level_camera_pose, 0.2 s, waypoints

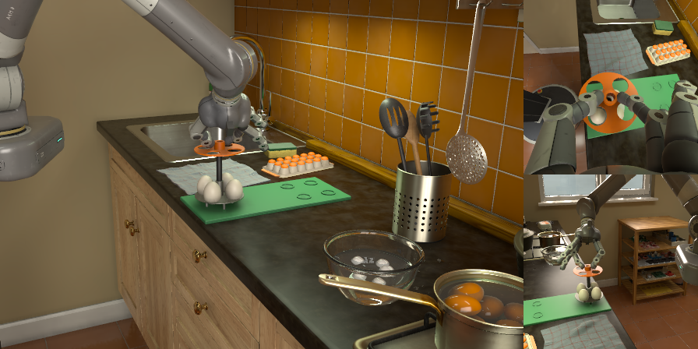R -94 339 1330, -13 71 69, 97 -6 25, 21, tips 0 -24 175, 30 111 168, 0 21 178, -30 101 173. Base. Camera 514, 0 30 95, 100 -1 0
R476585582487571569597494525021t500500500i500500500m500500500r500500500 B500500500

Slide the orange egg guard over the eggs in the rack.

R476587582487571569597494524006t500503499m500494498
